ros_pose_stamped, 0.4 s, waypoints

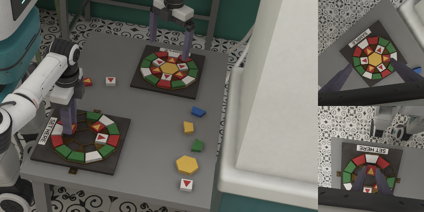R 309 -181 899, 1 1 -100, 2 100 1, 30. L 529 201 949, 0 0 -100, 87 -50 0, 128. Base. Camera 655 -1116 1896, -8 73 -68, 98 18 8
right_pose: {position: {x: 0.3094, y: -0.1810, z: 0.8988}, orientation: {x: 0.011, y: 1.000, z: 0.003, w: 0.003}}
right_gripper: {position: 0.0298}
left_pose: {position: {x: 0.5289, y: 0.2006, z: 0.9487}, orientation: {x: -0.866, y: -0.500, z: 0.000, w: 0.002}}
left_gripper: {position: 0.1278}
base: {forward: 0.0000, left: 0.0000, turn_left: 0.000}

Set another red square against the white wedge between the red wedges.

right_pose: {position: {x: 0.3071, y: -0.1832, z: 0.8961}, orientation: {x: 0.003, y: 1.000, z: 0.002, w: 0.002}}
right_gripper: {position: 0.0200}
left_pose: {position: {x: 0.5290, y: 0.2007, z: 0.9484}, orientation: {x: -0.866, y: -0.500, z: 0.000, w: 0.002}}
